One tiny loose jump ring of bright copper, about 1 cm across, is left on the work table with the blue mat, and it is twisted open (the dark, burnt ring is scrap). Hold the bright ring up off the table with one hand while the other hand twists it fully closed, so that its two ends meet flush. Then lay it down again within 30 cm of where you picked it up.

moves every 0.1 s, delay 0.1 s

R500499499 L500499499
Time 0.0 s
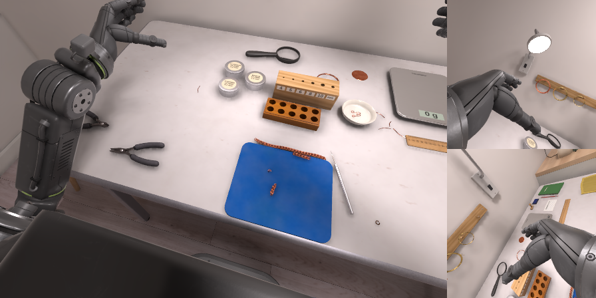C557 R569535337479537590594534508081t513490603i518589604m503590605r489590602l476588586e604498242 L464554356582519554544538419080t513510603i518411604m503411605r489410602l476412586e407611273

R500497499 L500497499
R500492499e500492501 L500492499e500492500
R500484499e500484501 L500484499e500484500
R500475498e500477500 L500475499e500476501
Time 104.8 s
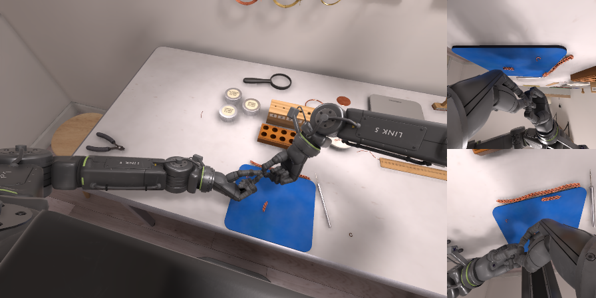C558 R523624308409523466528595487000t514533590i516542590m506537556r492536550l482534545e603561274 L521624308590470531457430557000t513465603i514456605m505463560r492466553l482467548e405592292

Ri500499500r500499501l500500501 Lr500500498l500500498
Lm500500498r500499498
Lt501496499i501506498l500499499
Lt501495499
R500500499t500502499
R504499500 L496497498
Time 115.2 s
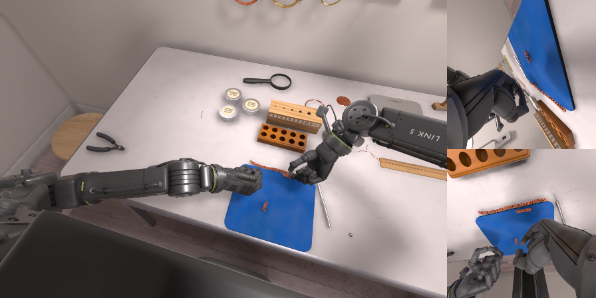C558 R540622308409523466528595487003t514528591i515551592m505537562r492534555l482533550e611560266 L520628312559535573427486567000t515466590i516456592m505463556r492465550l482466545e406598286

L501496497515518495500
L501497497515518495500
L501497498516517496500
R499500499 L501497498516517496500
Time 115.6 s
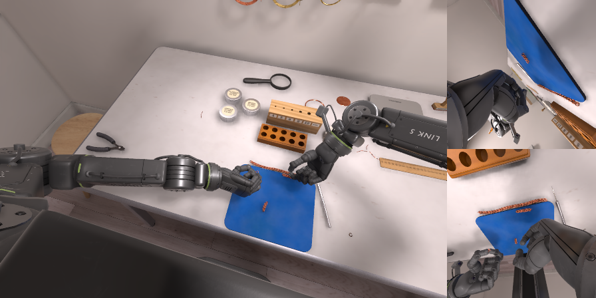C558 R540622308409523466528595487003t514528591i515551592m505537562r492534555l482533550e611560266 L522626311575519563441476577000t515466590i516456592m505463556r492465550l482466545e405589295

R497500499 L501498498516517496500
R495500500 L501498498516518496500
R492500500 L501499498516518496500
R490500500 L501499499516518496500
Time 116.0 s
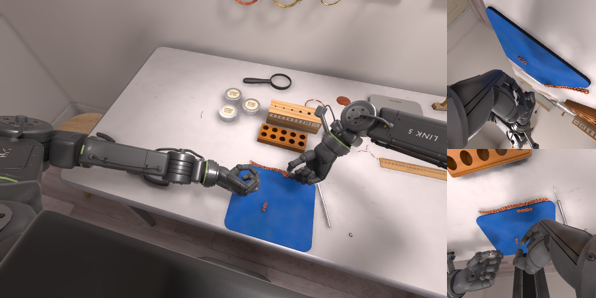C558 R539622308409523466528595487003t514528591i515551592m505537562r492534555l482533550e610560267 L522625310587503548456463582000t515466590i516456592m505463556r492465550l482466545e408580304

R488500500 L501499499515518496500
R487500500 L501499499516518496500
R486500500 L501499500516518496500
R486500500 L502500500516517496500t501497499l500500499
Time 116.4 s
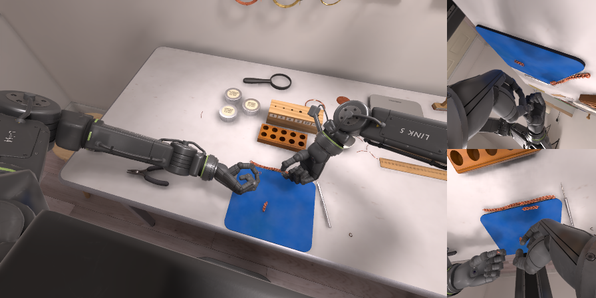C558 R534623308409523466528595487003t514528591i515551592m505537562r492534555l482533550e608561268 L523624310596491528471449581000t515466590i516456592m505463556r492465550l482466545e412573310

R486500500 L502500500516517496500e517488514
R486501500 L502500500516517496500
R486501499e492498509 L501499501516518496500
R487501500e493500507 L501500501516518496500
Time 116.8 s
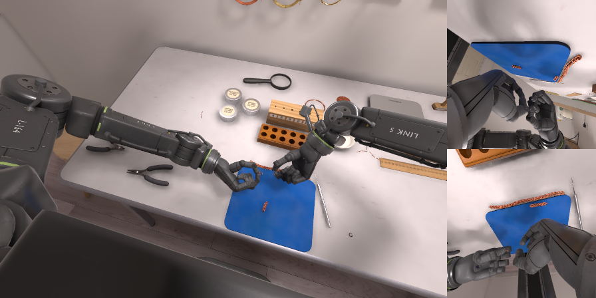C558 R529623309409523465528595487003t514528591i515551592m505537562r492534555l482533550e606561271 L523624309598483505485435574000t515466590i516456592m505463556r492466550l482466545e418569315

R488500500e493499507 L501499501516517496500
R490500500 L501500501516517496500
R493500499 L501499501516517496500
R495500499 L501500501515516496500
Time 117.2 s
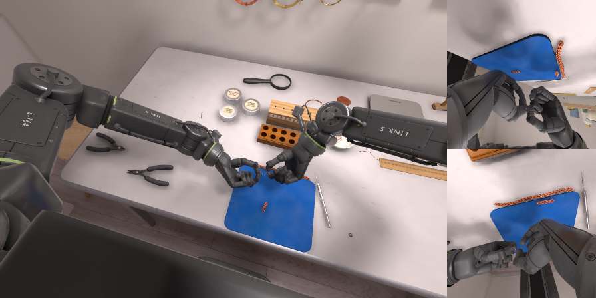C557 R526621307409523465529595487003t514528591i515551592m505537562r492534555l482533550e605559271 L524622308596479481496422562000t515466590i516456592m505463556r492466550l482466545e424565316

L501500500510512497500
hold
L500499500502502500500
hold
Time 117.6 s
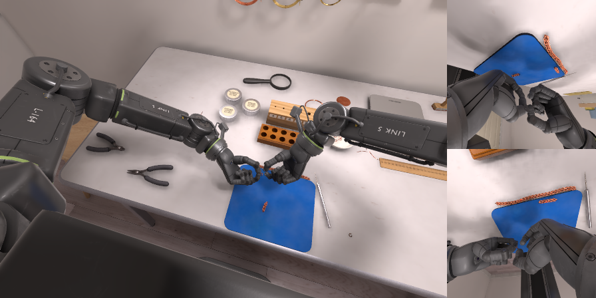C557 R526622307409523465528595487003t514528591i515551592m505537562r492534555l482533550e604559271 L524622307593479469500417555000t515466590i516456592m505463556r492466550l482466545e427564317

hold
R498500498
R497501497
R496501497
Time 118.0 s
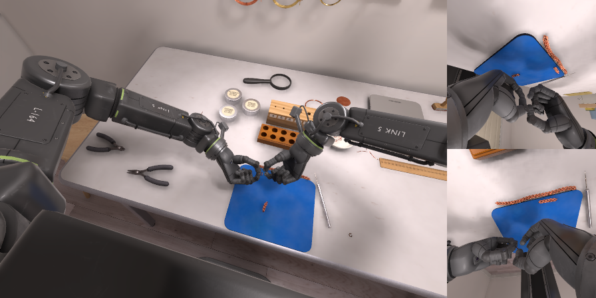C557 R525622307409523465528595487003t514528591i515551592m505537562r492534555l482533550e604559272 L524622308593479469500416555000t515466590i516456592m505463556r492466550l482466545e427564317

R496501497
hold
R498500498
hold
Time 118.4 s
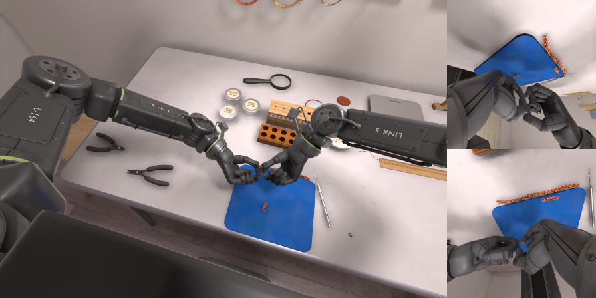C557 R524622306409523465528595487003t514528591i515551592m505537562r492534555l482533550e604560272 L524622308593479469500417555000t515466590i516456592m505463556r492466550l482466545e427564317

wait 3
Rt500503500i500498500
Rt500505500i500495500
hold
Rt500504500i500495500
Rt501503499i501495499
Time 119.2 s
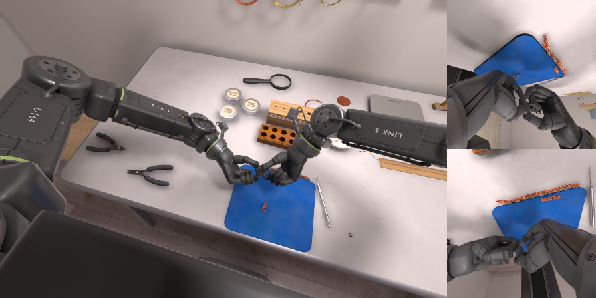C557 R524622306409523465528595487000t514533591i515547592m505537562r492534555l482533550e604560272 L524622308593479469500417555000t515466590i516456592m505463556r492466550l482466545e427564317

Rt500504499
Rt500500499i500499499
R499499500t501502498i501497498m500500498r500500498l500501499
Rt501503498i501496498m500500497l501500498
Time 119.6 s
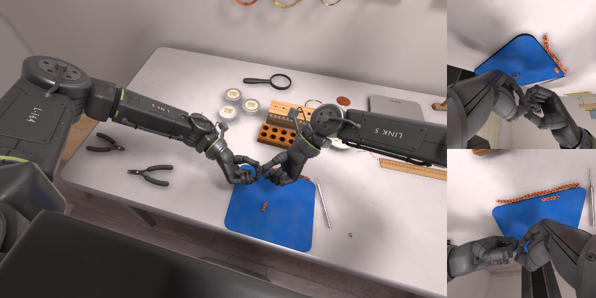C557 R524622306409523465528595487000t514534590i516545592m505537562r492534555l482533550e604560272 L524622308593479469500417555000t515466590i516456592m505463556r492466550l482466545e427564317

Rr500500497
Ri500496498m500500497l501500498
Rr500500498l500500498
Rm500500497r500500498l500500498
